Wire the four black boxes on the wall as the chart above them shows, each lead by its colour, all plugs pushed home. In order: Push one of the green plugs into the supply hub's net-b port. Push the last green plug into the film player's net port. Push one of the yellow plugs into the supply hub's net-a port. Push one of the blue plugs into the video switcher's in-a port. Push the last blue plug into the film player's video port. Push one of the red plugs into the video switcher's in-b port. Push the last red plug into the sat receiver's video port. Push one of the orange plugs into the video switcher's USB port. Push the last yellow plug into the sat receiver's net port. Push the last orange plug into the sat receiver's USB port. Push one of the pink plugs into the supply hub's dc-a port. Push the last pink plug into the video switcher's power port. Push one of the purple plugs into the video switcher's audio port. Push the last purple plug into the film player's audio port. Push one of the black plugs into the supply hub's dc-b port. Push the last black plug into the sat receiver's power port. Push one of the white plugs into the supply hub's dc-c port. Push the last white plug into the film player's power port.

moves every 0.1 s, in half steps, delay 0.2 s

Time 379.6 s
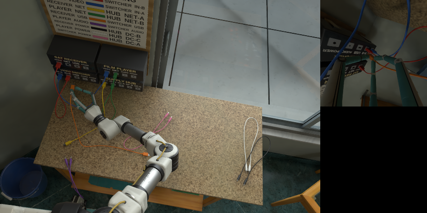C564 R414809420431500573427499431012t500478699i508503699m493503699e527765323

hold
R499498504500504500500
R503498511499508499500
R507500520499512499500
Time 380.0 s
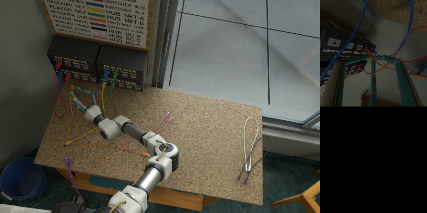C564 R414809420431500573427499431012t500478699i508503699m493503699e527765323

R510500525499514499500e491516495
R508500524499514499500e490516496
R507500520499514499500
R503498511
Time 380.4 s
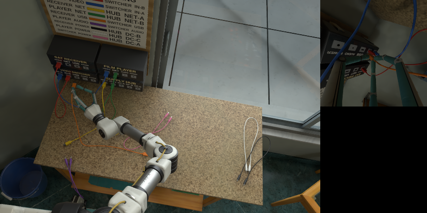C564 R415809424436501577423499436012t500478699i508503699m493503699e526768322

R502498504
hold
hold
hold
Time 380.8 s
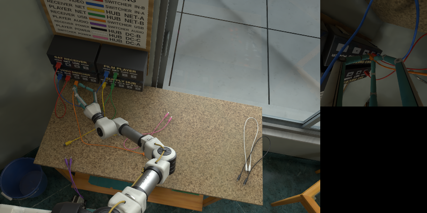C564 R417810427440502580420499441012t500478699i508503699m493503699e525770321

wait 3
R496496502
R496496504501500501500
R495496509
R493496510500498503500
R492494509
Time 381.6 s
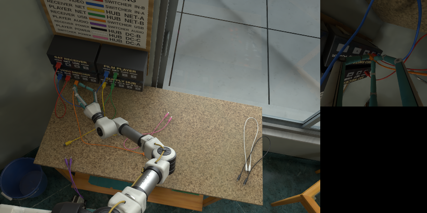C564 R417809428441502581419499441012t500478699i508503699m493503699e524770321

R493494507
R493496505
R495494506
R495496506
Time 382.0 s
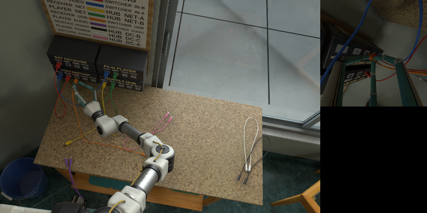C564 R416809430440501580420498440012t500478699i508503699m493503699e523769323

R496496504
R497498503
R500496503
hold
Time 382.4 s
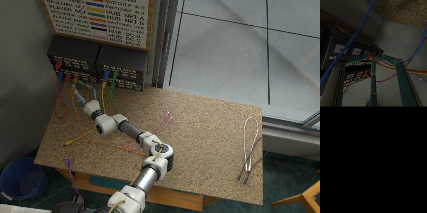C564 R415809431440501580420498440012t500478699i508503699m493503699e522769324

Ri497499500m502499500
R499498501i494498501m503498501
Ri492497500m504498501
Ri489496499m507496500
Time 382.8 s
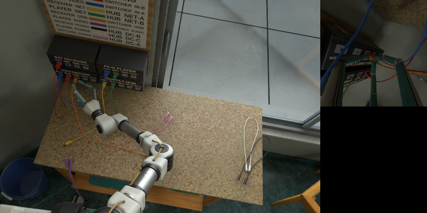C564 R415809431440501580420498440013t500478699i508504699m493504699e522768324

Ri488494496m510494497
Ri487493494m513493495
hold
hold
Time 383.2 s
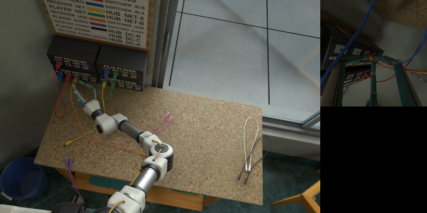C564 R415809431440501580420498440013t500478699i506504702m491504702e522768324

hold
hold
R499496501501502501500
R497496503500508500500
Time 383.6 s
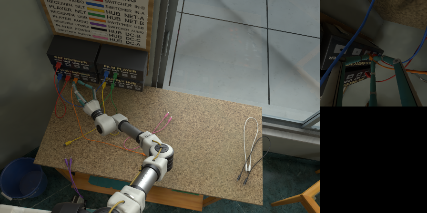C564 R415809431440501580420498440012t500478699i506502700m491502701e522768324

R496496502500514500500
R494496500500522500500
R494496500500530500500
R493498502500538500500
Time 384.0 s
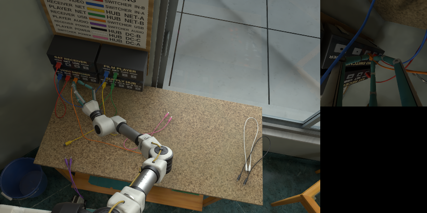C564 R415808431444501583417498444012t500478699i506502700m491502701e521771322

R493498502499542499500
R494498503499544499500i499501498m506501496
R497500503499544499500i498501497m507503495
R497500503499544499500i496500496m508503495
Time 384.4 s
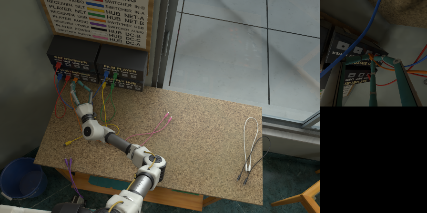C564 R415808431461502592408498461012t500478699i506503700m491503701e515783316

R496500502499540499500i493497496m510499495e428532496
R496498502499532499500i489492497m511495497
R500498503499524499500i487490498m511491498
R503500503500516500500
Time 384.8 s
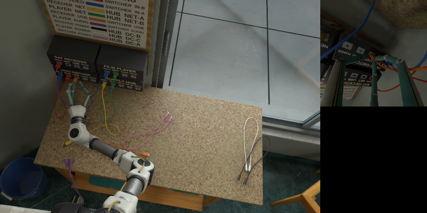C564 R415808431484503599401498484017t500478699i510507699m494508698e503791314

Ri493498499m500496501
Ri489499497m500495501
Ri485499495m501493501
Ri484498495m505494500
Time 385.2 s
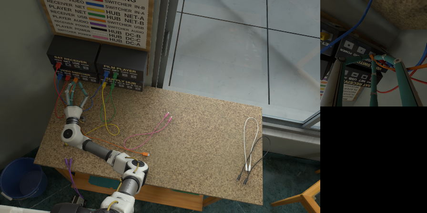C564 R415809431492503600400498492014t500478699i509504701m492504700e497793313

Ri485497495m511495498
Rm517496495
hold
hold
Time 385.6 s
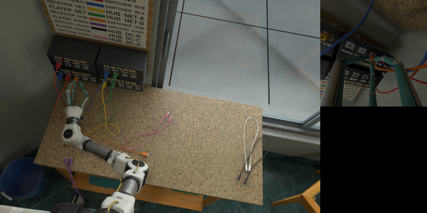C564 R416808431492503600400498492014t500478699i505503699m488502702e497793313

R503500508
R503500511499502499500
R505500513
R506500517
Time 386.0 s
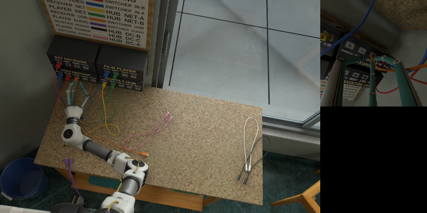C564 R416808431492503600400498492013t500478699i505503700m489502701e497793313

R508502518i501500500m510503496
R508502521m515504494
R508500521i499500499m517505493
R507498520i492498498m516503495
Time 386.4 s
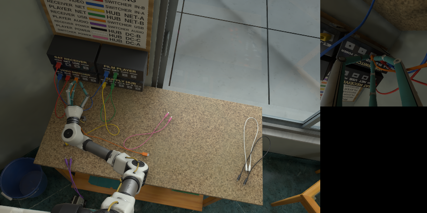C564 R416809431492503600400499492014t500478699i509504700m492503700e497793313

Ri482496496m513499498
Ri478496495m508495501
hold
hold
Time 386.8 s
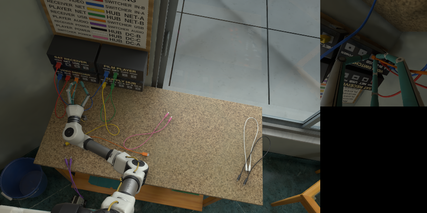C564 R417809433492504600400499492018t500478699i516506701m498507698e497792314

hold
hold
R503496511t500507500i502502498m493502498
R503496508m492502498
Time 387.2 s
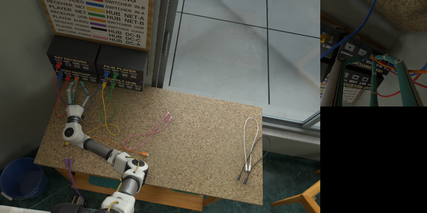C564 R417809433492504600400499492016t500478699i511506701m494506701e497792314

R501496501m491503498
R497496489i501501500m495501499
R497496473i500500501m500500501
R501496466m502499501
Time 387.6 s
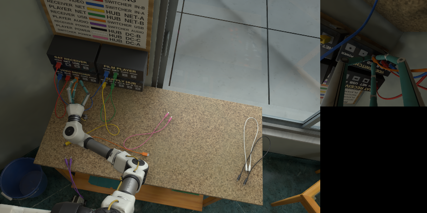C564 R417809434493504600400499493019t500485699i513508699m485508699e497792314

R506496452
R508492437m502500500
R512490419e544512464
R513484409
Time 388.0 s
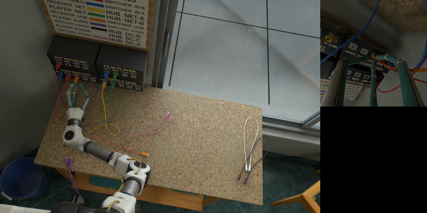C564 R418809427493504600400499493018t500485699i513508700m486507700e499794311

R514486404
R513486409
R509488425501500499500
R507490444
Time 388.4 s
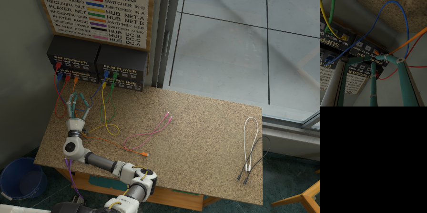C564 R421807412493504600400499493017t500485699i513508700m487508700e506796304

R504494469
hold
hold
hold
